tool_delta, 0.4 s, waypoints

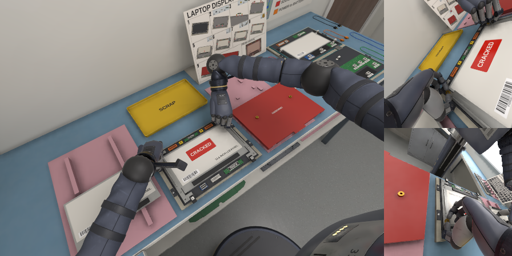R 91 632 463, 1 100 -6, 12 -6 -99, 2, tips 17 34 106, 19 57 108, 7 45 63, -11 43 56, -23 42 52. L -141 634 312, 0 100 6, 4 6 -100, 2, tips 17 -34 106, 19 -59 108, 7 -44 70, -10 -41 62, -22 -40 56. Base. Camera 634, -4 82 58, 100 5 0

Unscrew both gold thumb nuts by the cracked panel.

R500497498500495573503t500498500i499504500m500500500r500500500l500500500 L500498498500504573503t500501501i499498500m500500501r500500501l500500500 B500500500
